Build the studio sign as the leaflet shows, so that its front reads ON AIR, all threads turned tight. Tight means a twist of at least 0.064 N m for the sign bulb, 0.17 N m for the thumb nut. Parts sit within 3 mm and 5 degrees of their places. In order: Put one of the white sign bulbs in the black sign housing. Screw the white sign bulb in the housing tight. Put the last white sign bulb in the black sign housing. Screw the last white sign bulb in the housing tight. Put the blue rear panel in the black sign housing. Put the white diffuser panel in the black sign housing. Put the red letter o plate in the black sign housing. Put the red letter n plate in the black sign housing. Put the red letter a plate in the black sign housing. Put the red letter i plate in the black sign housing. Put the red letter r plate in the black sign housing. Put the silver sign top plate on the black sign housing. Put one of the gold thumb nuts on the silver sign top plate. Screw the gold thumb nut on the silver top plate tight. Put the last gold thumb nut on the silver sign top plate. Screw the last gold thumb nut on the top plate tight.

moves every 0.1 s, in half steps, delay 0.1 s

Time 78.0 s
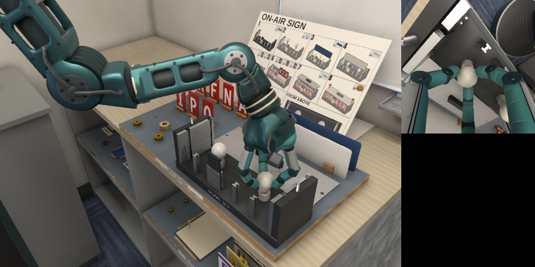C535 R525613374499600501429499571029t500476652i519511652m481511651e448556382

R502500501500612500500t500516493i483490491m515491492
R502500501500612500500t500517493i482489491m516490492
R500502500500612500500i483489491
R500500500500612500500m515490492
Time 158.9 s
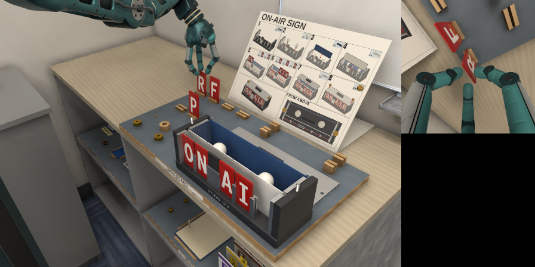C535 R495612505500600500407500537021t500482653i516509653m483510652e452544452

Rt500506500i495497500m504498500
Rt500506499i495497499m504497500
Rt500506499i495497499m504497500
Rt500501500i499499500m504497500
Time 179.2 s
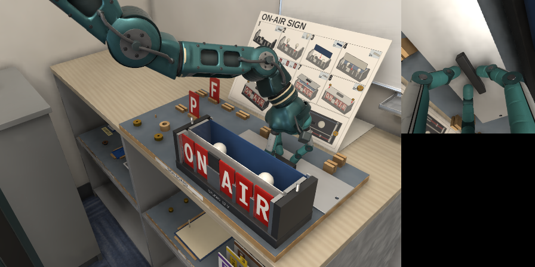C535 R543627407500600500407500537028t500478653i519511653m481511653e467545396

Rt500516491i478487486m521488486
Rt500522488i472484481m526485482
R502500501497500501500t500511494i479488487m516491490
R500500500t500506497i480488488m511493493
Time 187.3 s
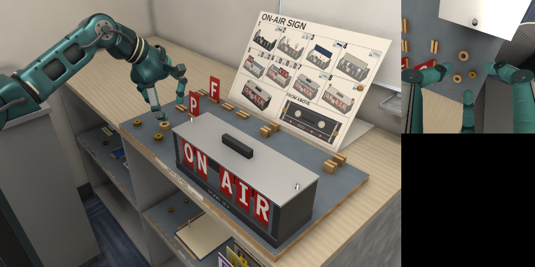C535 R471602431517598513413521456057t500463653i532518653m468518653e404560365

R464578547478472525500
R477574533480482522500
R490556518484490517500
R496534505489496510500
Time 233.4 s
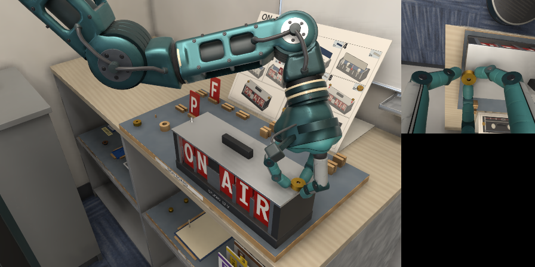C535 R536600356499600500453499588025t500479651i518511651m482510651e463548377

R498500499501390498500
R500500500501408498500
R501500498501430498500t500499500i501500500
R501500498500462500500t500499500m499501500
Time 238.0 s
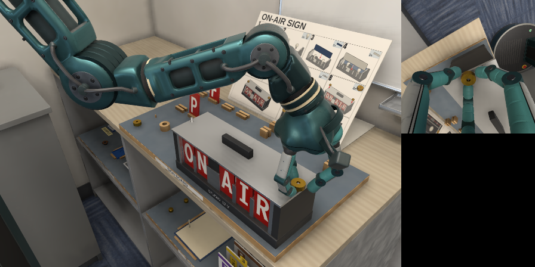C535 R536600356500600500405500533028t500478652i519511652m481511652e455553373

Rt500502501i499499501m502499501
R498500499500502500500t500508501i494496501m507496501
R501500498500504500500t500502499i498499499m503498499
R500502500500506500500t500511495i486492493m514492493
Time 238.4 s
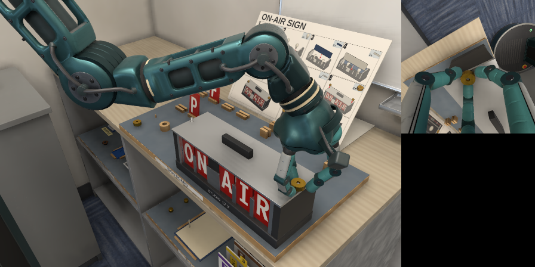C535 R536600356500600500406500534022t500481653i517510653m483510653e455553373

R500502500500510500500t500517491i479488487m522487486
R500500500500528500500t500520490i476486485m526485483
R500498500500552500500t500515493i481489489m521488487
R499498502499580502500t500514493
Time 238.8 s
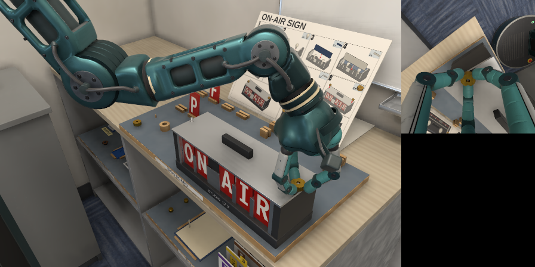C535 R536600356500600500412500548017t500484651i514508651m484509652e456552374

R501498503499602502500
R502500501498610499500t500515492i481489488m523487486
R502500501498612499500t500517490i478487485m525485483
R502498501500614500500t500520489i475486483m528484481
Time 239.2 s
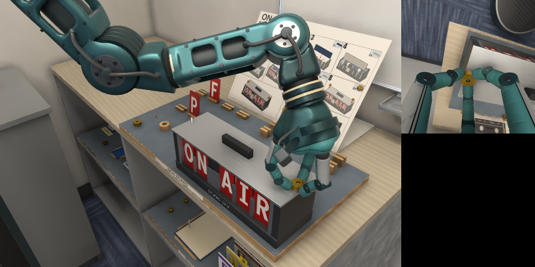C535 R536600356500600500478500598017t500484651i514508651m484509652e466546377

R504498502500614500500t500520488i474485481m529483479
R504498500500612500500
R504498500500608500500
R503498499500592500500
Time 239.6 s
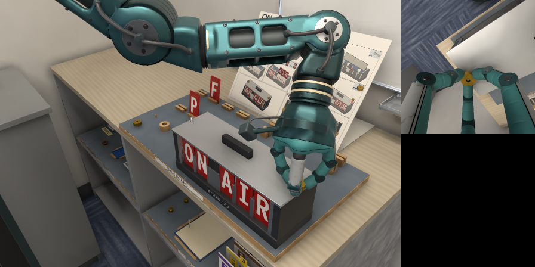C535 R536600356500600500557500582017t500484651i514508651m484509652e481532376

R503498497502570501500
R503498497502538501500
hold
hold
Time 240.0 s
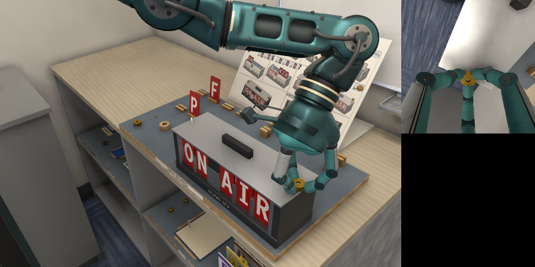C535 R536600357499600499580501560017t500484651i514508651m484509652e488523373

Rt500515492i479489487m522487486
R503498497503494499500t500505497i493496496m508495496
R503498497503472499500t500499500i501500500m499500500
R503498497501446498500t500499500
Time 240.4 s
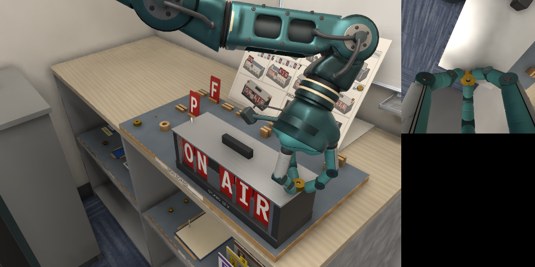C535 R536600356500600500575500566020t500482651i516509651m484509652e486525374

R503500499501418498500t500499500i501500500m498501500
R500502500500398500500t500499499i500500499m498501500
R497502501500388500500m498501500
R497500501500386500500t500499500
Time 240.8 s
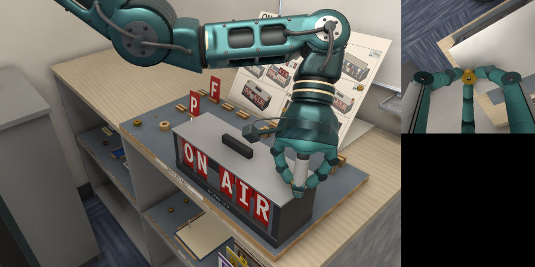C535 R536600356500600501514499599024t500480651i518511652m482510652e473540377

R498500499500386500500
R498500499500386500500
R498500499500388500500
R500500500500392500500
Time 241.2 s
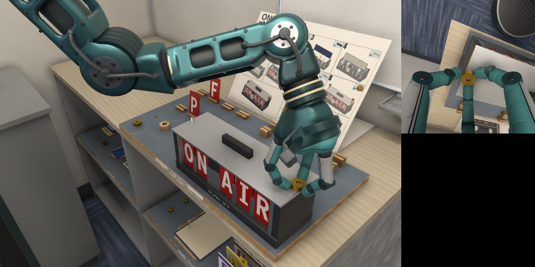C535 R536600356499600500435499576024t500480651i518510651m482511652e460550376

R501500498499408497500
R501500498499432497500m499501500
R498500499500462500500t500499500i501501500
R500500500
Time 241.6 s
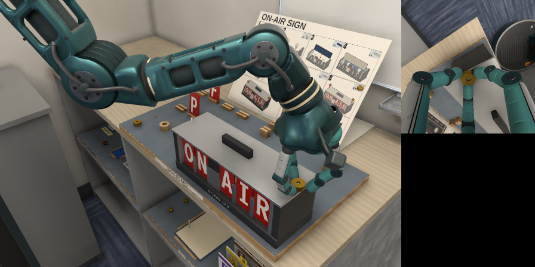C535 R536600356500600500406500534025t500480651i518510651m481511652e455553373

hold
Rt500498501i502501501m499501500
Rt500500502i500500502m501499501
Rt500506501i495497501m506496500
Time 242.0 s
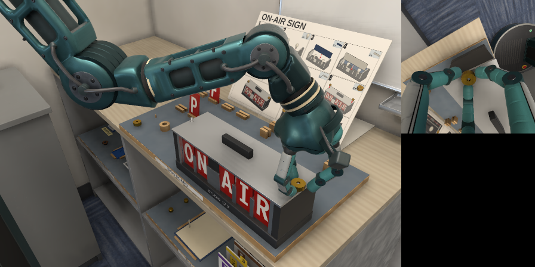C535 R536600356500600500406500533028t500478652i519511652m480511652e455552373

R498500499500502500500t500501500i499499500m502499500
R500500500500506500500t500510496i487493494m513493494
R500500500500510500500t500517491i478487486m522487486
R500500500500528500500t500523487i471484480m529483479
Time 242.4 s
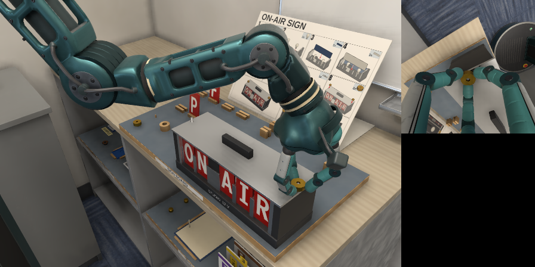C535 R536600356500600500407500537019t500483651i515509651m484509652e456552373

R500498500500552500500t500519490i475486484m526485483
R500498500500580500500t500520489i475486483m526485482
R503498499500602500500t500522488i474485482m527484481
R503498499500612500500
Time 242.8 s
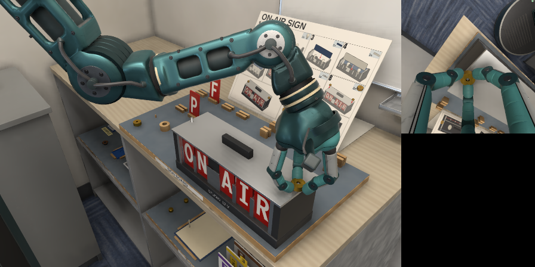C535 R536600356500600501440499580017t500483651i514508651m485509651e460550376

R503498499498614499500
R503498499499614502500
R503498499500614500500
R503500499500614500500
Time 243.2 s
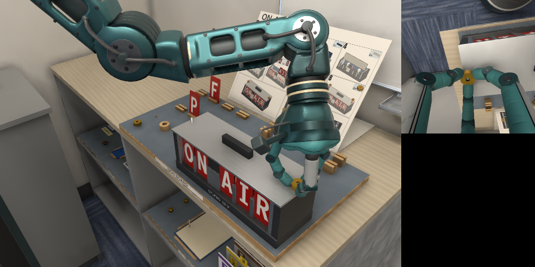C535 R536600357500600500520500598017t500483652i515508651m485508651e474540377

R501500498500610500500
R498498499501592503500i472483480m523486483
R497498503502570501500
R498498504500540500500
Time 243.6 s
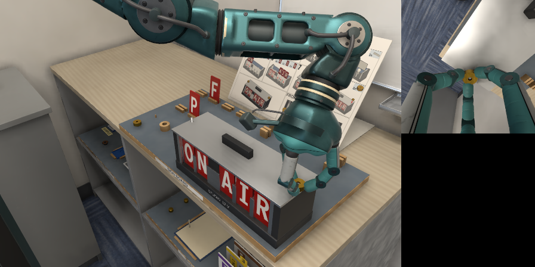C535 R536600356500600500577500564018t500485651i517510652m486508651e486525373

R501498503500516500500t500519488i470482478m525486482
hold
Rt500519489i472484480m528485482
Rt500514492i478487486m522488487
